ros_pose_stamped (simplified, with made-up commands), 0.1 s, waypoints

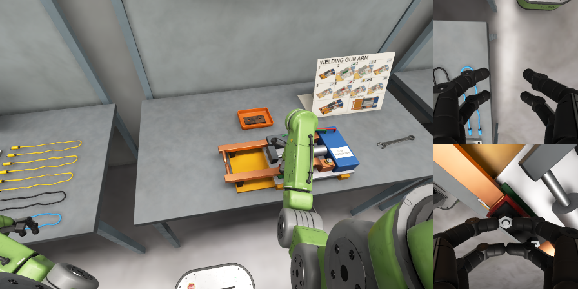R 453 -361 105, -12 -13 -99, 73 -68 0, 14, tips 19 -15 130, 18 15 131, -18 8 128, -18 -8 128. L 303 532 165, 0 0 -100, -100 -1 0, 45, tips 19 31 146, 18 -31 146, -18 -31 147, -18 31 146. Base. Head -9 54. Camera 104 -10 826, 57 -9 -81, -15 -99 0
right_pose: {position: {x: 0.4525, y: -0.3612, z: 0.1048}, orientation: {x: 0.913, y: 0.399, z: -0.079, w: 0.035}}
right_gripper: {position: 0.0139}
right_thumb: {thumb_x: 0.0189, thumb_y: -0.0149, thumb_z: 0.1299}
right_index: {index_x: 0.0184, index_y: 0.0150, index_z: 0.1306}
right_middle: {middle_x: -0.0184, middle_y: 0.0076, middle_z: 0.1283}
right_ring: {ring_x: -0.0184, ring_y: -0.0081, ring_z: 0.1281}
left_pose: {position: {x: 0.3034, y: 0.5323, z: 0.1650}, orientation: {x: 0.711, y: -0.703, z: 0.001, w: 0.001}}
left_gripper: {position: 0.0454}
left_thumb: {thumb_x: 0.0186, thumb_y: 0.0307, thumb_z: 0.1461}
left_index: {index_x: 0.0184, index_y: -0.0307, index_z: 0.1464}
left_middle: {middle_x: -0.0184, middle_y: -0.0307, middle_z: 0.1466}
left_ring: {ring_x: -0.0184, ring_y: 0.0306, ring_z: 0.1464}
base: {forward: 0.0000, left: 0.0000, turn_left: 0.000}
head: {pan: -0.151, tilt: 0.949}

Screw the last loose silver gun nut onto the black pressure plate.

right_pose: {position: {x: 0.4611, y: -0.3652, z: 0.1043}, orientation: {x: 0.774, y: 0.627, z: -0.068, w: 0.054}}
right_gripper: {position: 0.0267}
right_thumb: {thumb_x: 0.0189, thumb_y: -0.0212, thumb_z: 0.1300}
right_index: {index_x: 0.0184, index_y: 0.0228, index_z: 0.1306}
right_middle: {middle_x: -0.0184, middle_y: 0.0178, middle_z: 0.1288}
right_ring: {ring_x: -0.0184, ring_y: -0.0177, ring_z: 0.1287}
left_pose: {position: {x: 0.3034, y: 0.5326, z: 0.1648}, orientation: {x: 0.712, y: -0.703, z: 0.000, w: 0.000}}
left_gripper: {position: 0.0456}
left_index: {index_x: 0.0184, index_y: -0.0316, index_z: 0.1463}
left_middle: {middle_x: -0.0184, middle_y: -0.0315, middle_z: 0.1465}
left_ring: {ring_x: -0.0184, ring_y: 0.0306, ring_z: 0.1463}
base: {forward: -0.0004, left: 0.0005, turn_left: 0.000}
head: {pan: -0.146, tilt: 0.949}
